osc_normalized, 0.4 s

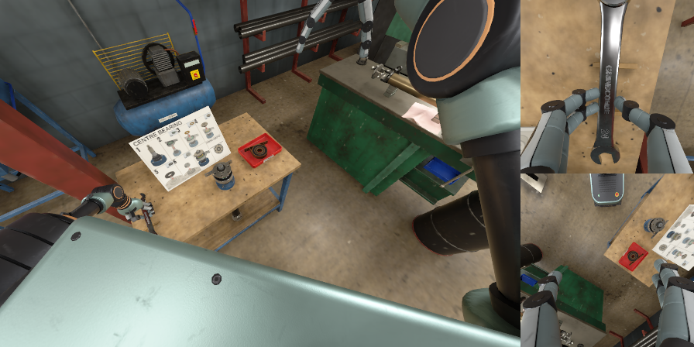R 622 -28 674, 0 0 -100, 0 100 0, 126, tips 0 -75 146, 12 74 147, -12 74 147. L 263 624 46, 2 -2 -100, -76 65 -3, 19, tips 0 18 144, 12 -18 146, -12 -18 146. Base. Camera 122 21 857, 53 13 -84, 24 -97 0

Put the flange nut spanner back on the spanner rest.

[0.000, 0.000, 0.000, 0.000, 0.000, 0.000, -1.00, 0.000, 0.000, 0.000, 0.000, 0.000, 0.000, 0.000, 0.000, 0.000, 0.239, -0.428, 0.221, -0.010, -0.001, -0.126, 0.94, 0.000, 0.000, 0.000, 0.000, 0.000, 0.000, 0.000, 0.000, 0.000, 0.000, 0.000, 0.000]
